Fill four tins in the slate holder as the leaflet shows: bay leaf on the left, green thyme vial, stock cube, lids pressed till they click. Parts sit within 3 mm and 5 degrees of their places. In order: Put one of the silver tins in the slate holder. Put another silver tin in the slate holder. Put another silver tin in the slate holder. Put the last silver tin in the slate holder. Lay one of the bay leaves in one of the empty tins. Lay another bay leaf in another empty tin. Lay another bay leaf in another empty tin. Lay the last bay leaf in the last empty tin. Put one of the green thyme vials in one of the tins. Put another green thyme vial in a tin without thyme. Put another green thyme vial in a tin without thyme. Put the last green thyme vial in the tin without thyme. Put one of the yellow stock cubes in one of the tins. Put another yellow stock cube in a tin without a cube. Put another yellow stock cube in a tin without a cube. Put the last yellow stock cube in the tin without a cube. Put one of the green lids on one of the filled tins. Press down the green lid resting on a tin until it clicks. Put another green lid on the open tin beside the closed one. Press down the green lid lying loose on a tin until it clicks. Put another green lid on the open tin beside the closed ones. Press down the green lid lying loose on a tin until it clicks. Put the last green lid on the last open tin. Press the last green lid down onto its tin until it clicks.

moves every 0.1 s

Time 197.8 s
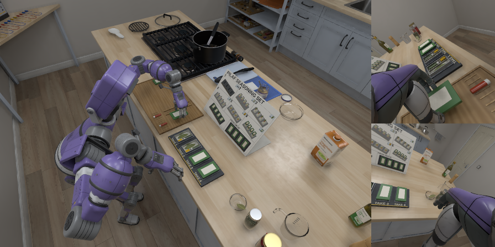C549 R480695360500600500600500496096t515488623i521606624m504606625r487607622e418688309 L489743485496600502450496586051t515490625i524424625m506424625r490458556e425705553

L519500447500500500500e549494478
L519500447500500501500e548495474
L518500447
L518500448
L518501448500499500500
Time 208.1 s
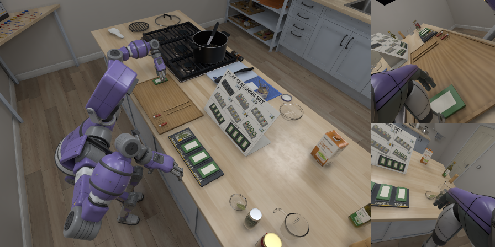C549 R480695359500600500600500496096t515488623i521606624m504606625r487607622e418688309 L451749580500600499450501587063t515492624i523414625m506415625r490460566e389695555

L500507500
L499512499
L499514499500499499500
L500512500t500497500i500502500m500503500
L500507500t500499500i500508500m500508500
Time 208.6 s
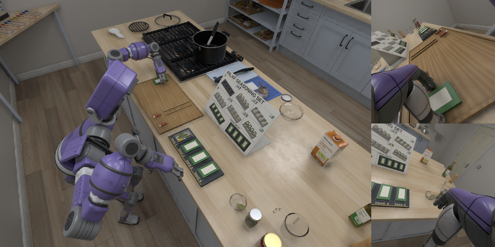C549 R480695359500600500600500496096t515488623i521606624m504606625r487607622e418688309 L451754579501600499449501586063t515492624i523414625m506415625r490460566e388696555

L500503500t500498500i501500500m500501500
L500503500t501490500i500502500m500502500r500500499
Lt501479498i500506499m500506498r500500497
Lt502471496i499512499m500511498
Lr500500497
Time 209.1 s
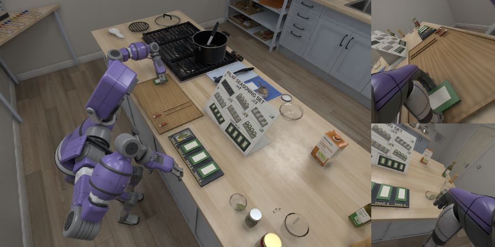C549 R480695359500600500600500496096t515488623i521606624m504606625r487607622e418688309 L451754580501600500449500586052t515488624i524420625m507420625r490460563e388696555

L501501499t502473495i499511499m499512498r500500497
L501492499i499511498
L502480496i499512498m499513497r500500497
L506473483500500501500
L510472468m500513497r500499497
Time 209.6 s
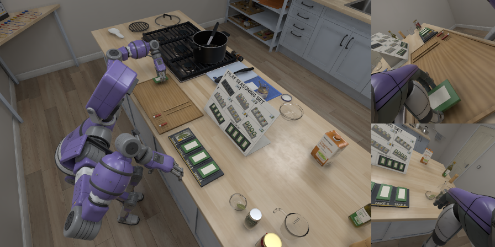C549 R480695360500600500600500496096t515488623i521606624m504606625r487607622e418688309 L452747577500600500449500586052t515487624i523420625m506420625r490460559e387694555

L514482457
L516492452500500500500
L518498449500500501500r500499499
L518500448
L518500448
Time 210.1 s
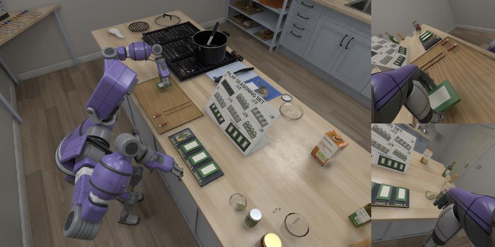C549 R480695359500600500600500496096t515488623i521606624m504606625r487607622e418688309 L461742552498600501449498586052t515487624i523420625m506420625r490458557e383691553

L517500448500500500500
L518500447
L518500448500500501500
L518500448
L518500449
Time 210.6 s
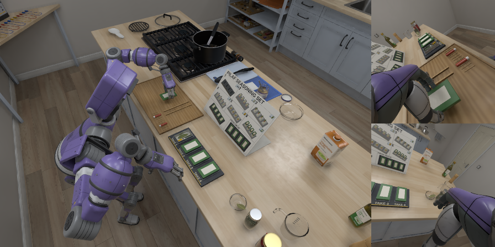C549 R480695359500600500600500496096t515488623i521606624m504606625r487607622e418688309 L471742524497600502449497586052t515487624i523420625m506420625r490458556e390692555

L517500448500500500500
L517500448
L518500448500500500500
L518500449
L518500448500500501500
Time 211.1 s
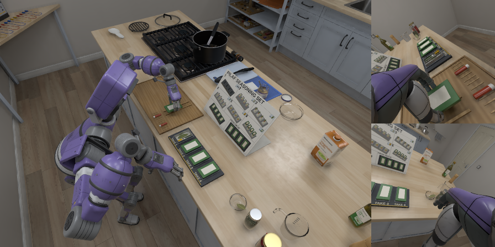C549 R480695360500600500600500496096t515488623i521606624m504606625r487607622e418688309 L480743497496600503449496586052t515487624i523420625m506420625r490458556e410704556

L517500448
L517500448
L518500448500500500500e555524474
L518500448e553518469
L517500449500500501500e550514465
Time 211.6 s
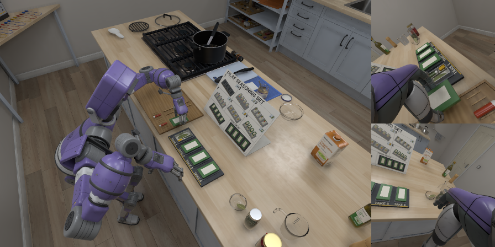C549 R480695360500600500600500496096t515488623i521606624m504606625r487607622e418688309 L490743470494600503449495586052t515487624i523420625m506420625r490458556e440720545

L516501450e544510465
L515502455500500500500
L511504467
L507506479
L503504491
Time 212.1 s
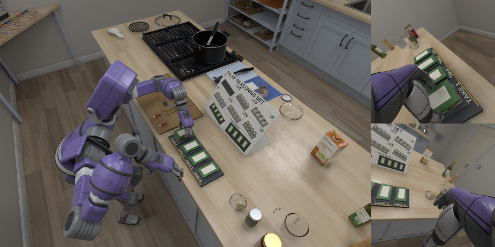C549 R480695359500600500600500496096t515488623i521606624m504606625r487607622e418688309 L497744450493600503450494586052t515487624i523420625m506420625r490458556e457724530

hold
L500500500
hold
L500501500
L499504500501501500500
